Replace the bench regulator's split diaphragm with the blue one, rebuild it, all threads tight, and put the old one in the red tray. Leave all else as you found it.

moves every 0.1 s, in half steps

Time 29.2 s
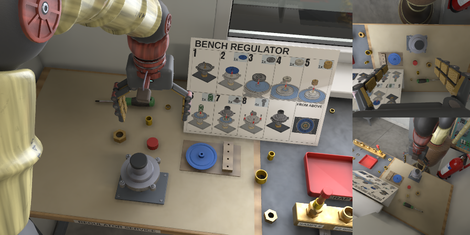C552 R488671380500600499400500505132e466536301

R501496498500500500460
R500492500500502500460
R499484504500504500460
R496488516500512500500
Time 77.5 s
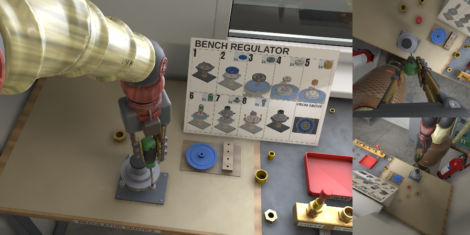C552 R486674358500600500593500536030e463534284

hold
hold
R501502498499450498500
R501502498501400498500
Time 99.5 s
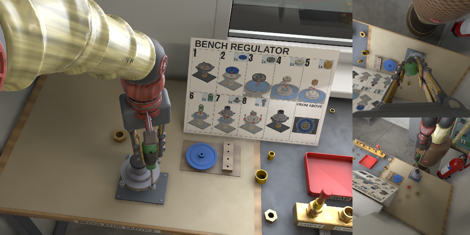C552 R486674358500600500406500467030e463534285

R502500499501372498500
R499500498501372498500
R499500498502372499500
R499500498502372499500
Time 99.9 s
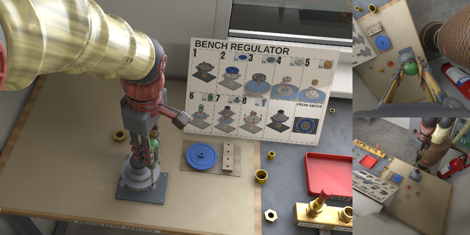C552 R486674358500600500466500406030e463534285

R501500498502370499500
R499500498502370499500
R499500498502380499500
R499496498502422499500
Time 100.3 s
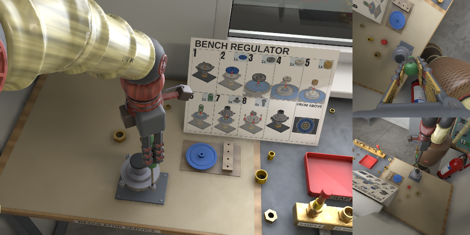C552 R486674358500600500548499412030e463534285

R501492498502474499500
R501490498502542499500
R499492498502594499500
R499496498501620502500
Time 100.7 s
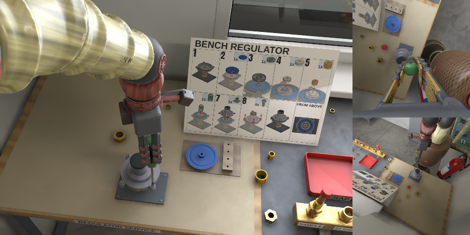C552 R486673358501600500512500401030e462533283

R501498498501624502500
R502496499501626502500
R502496499500626500500
R502496499501626502500
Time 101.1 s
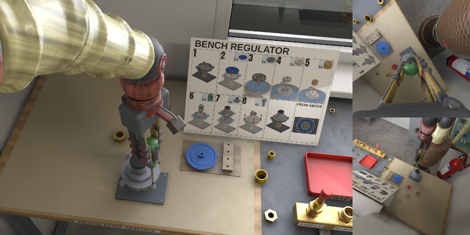C552 R486673358501600500431501428030e462533284

R501498498501624502500
R501498498501626502500
R501496498500626500500
R501496498501626502500
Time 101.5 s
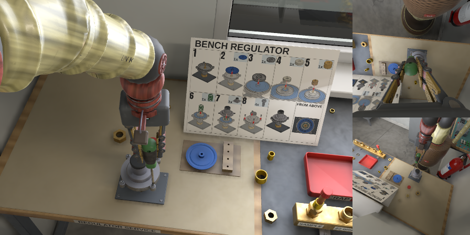C552 R486673358501600500400501508030e462533284

R501498498501626502500
R501498496501626502500
R501496496501626502500
R501496498501626502500
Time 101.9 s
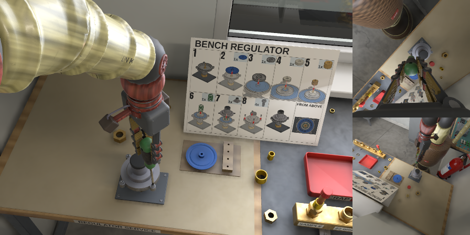C552 R486673358500600500444500583030e462533284

R501498498501626502500
R499500498500624500500
R499502496500626500500
R499502496501626502500
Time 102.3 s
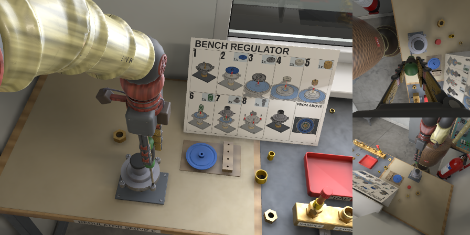C552 R486673358500600500529500596030e462533284

R501502496501626502500
R501502498500626500500
R499502498500618500500
R499502498500576500500
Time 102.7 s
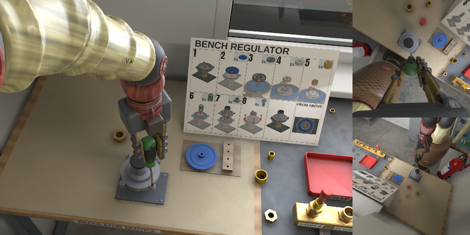C552 R486674358500600500591500542030e463534284

R501500498500530500500
hold
hold
R501500498500450500500
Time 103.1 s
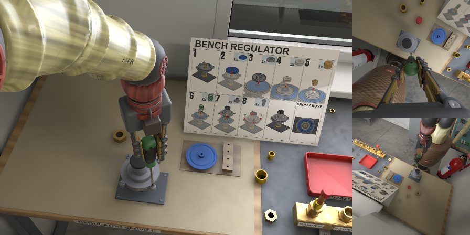C552 R486674358500600500592500538030e463534284

R501500498499400498500
R501500498501374498500
R501500498501372498500
R501500498499372498500
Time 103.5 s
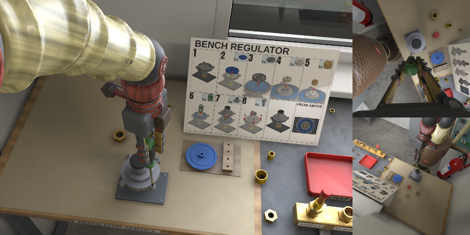C552 R486674358500600500532500595030e463534284

R502500499499370498500
R502500499499370498500
R502500499500372500500
R501500498502372499500
